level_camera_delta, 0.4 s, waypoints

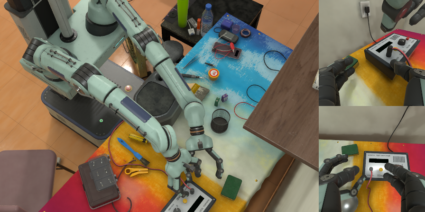R 53 1473 429, 34 89 -29, -65 0 -76, 67, tips 0 -46 176, 15 44 178, -15 44 178. L 117 1574 485, 14 49 -86, -99 0 -15, 100, tips 0 62 177, 15 -60 178, -15 -60 178. Camera 2341, -4 89 46, 100 4 0

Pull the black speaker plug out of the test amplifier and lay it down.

R500500500500500500501t500499500i500500500m500500500 L501512499500500500501t500500499i500500500m500500500
